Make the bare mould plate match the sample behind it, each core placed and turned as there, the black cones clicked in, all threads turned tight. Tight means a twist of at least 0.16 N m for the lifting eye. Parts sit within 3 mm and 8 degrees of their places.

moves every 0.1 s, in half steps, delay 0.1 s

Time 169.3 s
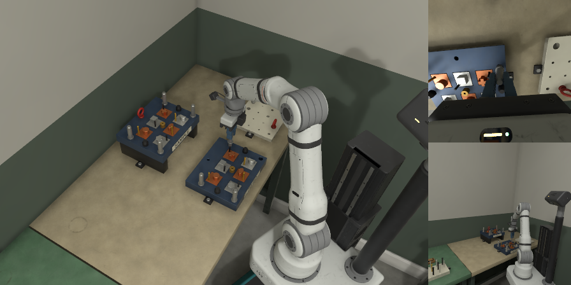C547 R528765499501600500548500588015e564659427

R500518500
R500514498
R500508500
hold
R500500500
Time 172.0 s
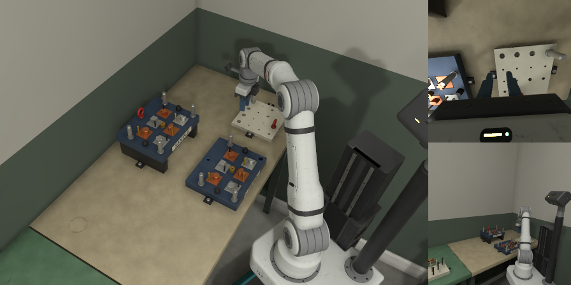C547 R542758535500600499548501588027e565670449

R539508603
R539510603
R535512594
R530514578
R523516556
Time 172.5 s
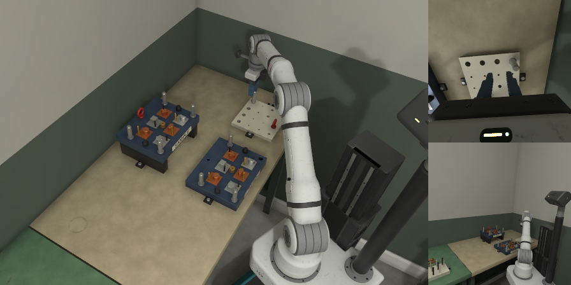C547 R552761561500600499548501588027e567687469

R513518536
R506522520
R502526509
R502532502
R500532500
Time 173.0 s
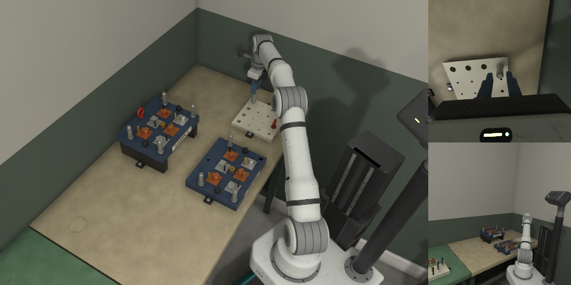C547 R555766567500600499548501588027e568698476

R500526500
R500518500
hold
R498504500
R498500500
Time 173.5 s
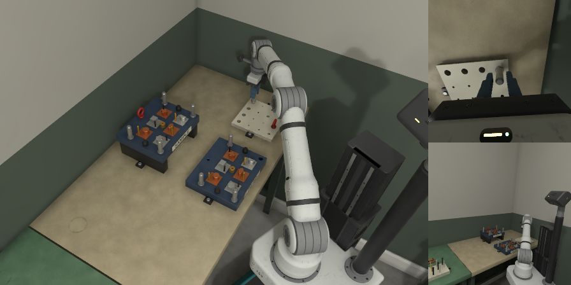C547 R555771568500600499548500588027e568699477

hold
hold
R500498500500500500473
hold
hold
hold
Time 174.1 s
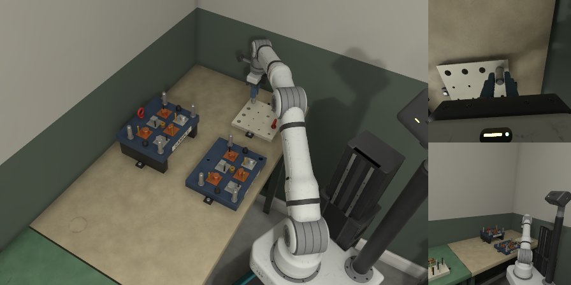C547 R555771567500600499548500588016e568699477

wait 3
R500494500
R500486500
R500478498
R501474496
R500476490
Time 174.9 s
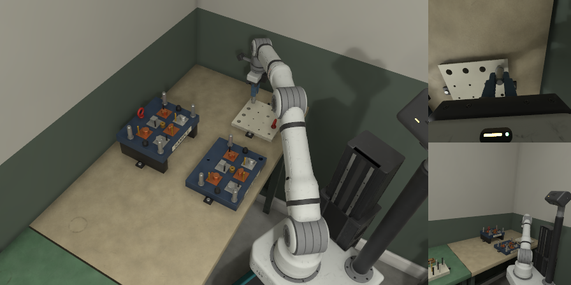C547 R555769568500600499548500588015e568698477

R500478482
R500482461
R502484441
R504486417
R503488400
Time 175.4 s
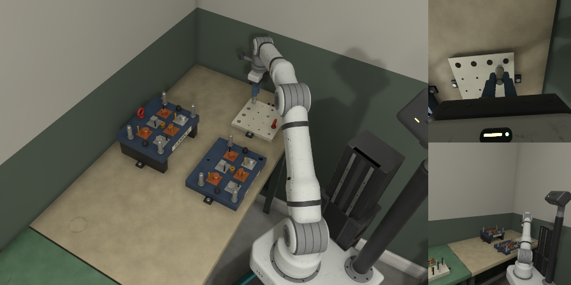C547 R555764560500600499548500588015e569689470

R501488390
R502488388
R503490390
R503492390
R503492390
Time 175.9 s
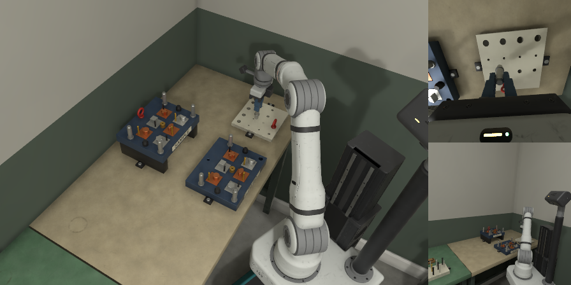C547 R556762534500600500548500588015e570669449

R503492390
R503492390
R503494390
R503496390
R502498394
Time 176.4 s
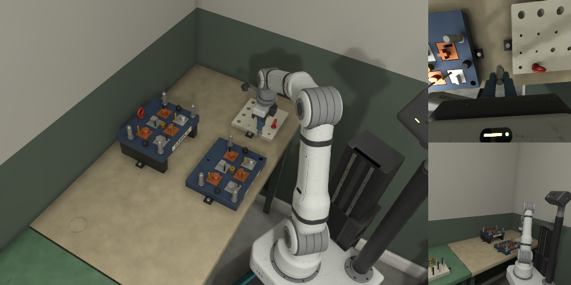C547 R556760506500600500548500588015e573657426

R501500408
R502502427
R503506449
R500506469
R499504485
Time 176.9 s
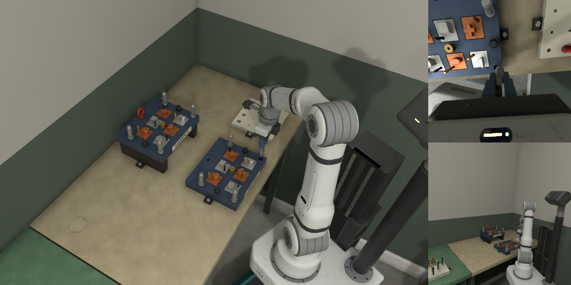C547 R557761485500600500548500588015e576653409

hold
hold
hold
R500508500
R500516500
R500522500
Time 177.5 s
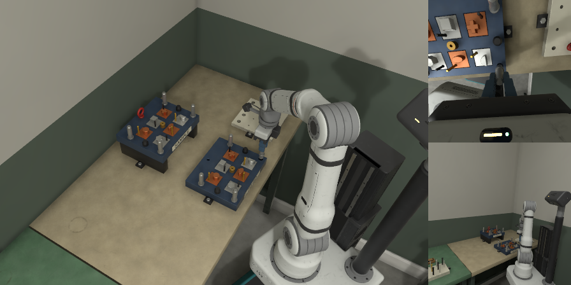C547 R557762483500600499548500588015e577653408

R500522502
R500520500
R500518500
R500512500
R500510500
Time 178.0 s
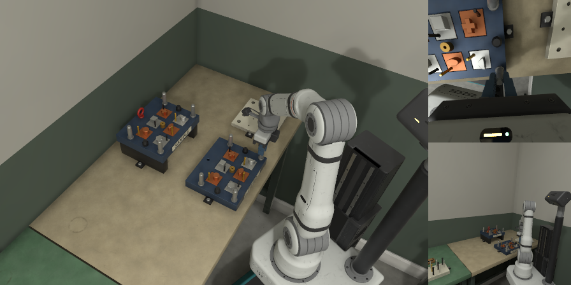C547 R557767483500600499548500588015e576653411

hold
hold
R500504500500500500512
hold
hold
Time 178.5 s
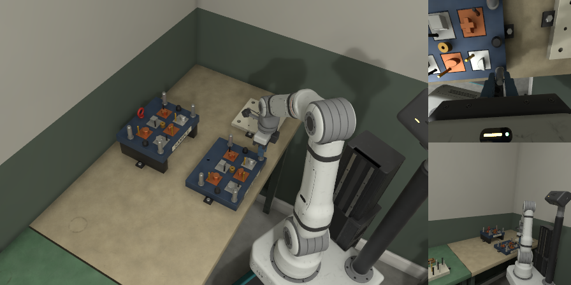C547 R557769483500600499548501588023e575653412

hold
R500496500
R500486500
R500472500
R500462500
R500458500
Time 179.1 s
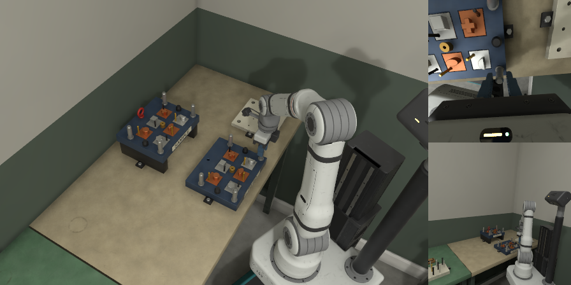C547 R557766483500600499548500588027e576653410

R503464507500494500500
R505474513500486500500
R510484529500472500500
R515492544500458500494
R523498564500440500500
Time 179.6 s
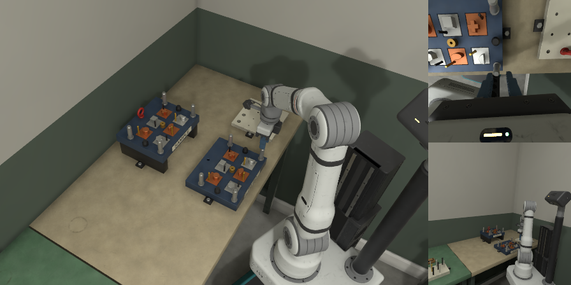C547 R558759486500600499539500592027e577653408

R526502577500428498500
R529506584500422498500
R529512584500420500500
R531516584500420500500
R531518584502420500500
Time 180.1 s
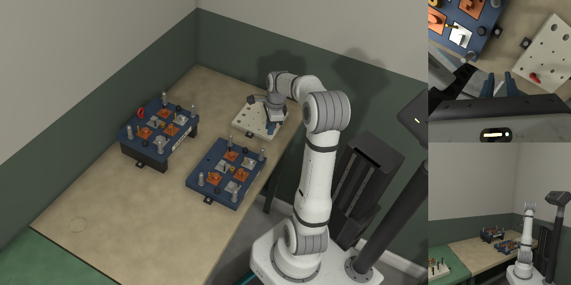C547 R564759504500600499480501598021e576657424

R529520582502418500500
R528524580502420500500
R526530571500432500500
R520536558500446500500
R512542537502464498500
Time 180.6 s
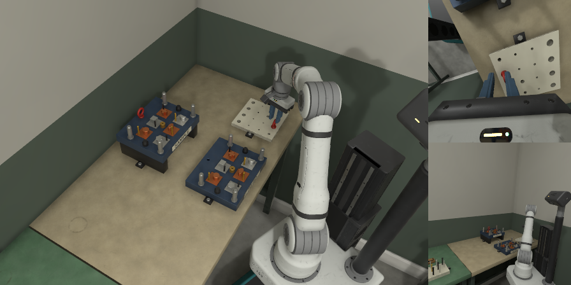C547 R572765525500600499423501564021e577665442

R508546522502478498500
R504546509502490500500
R501544504
R500534500
R498522498
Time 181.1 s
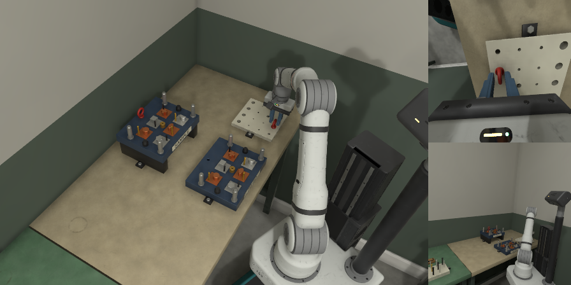C547 R574776530500600499412500548021e578670451

R500510500
R500502500
hold
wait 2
R500500500500498500479
hold
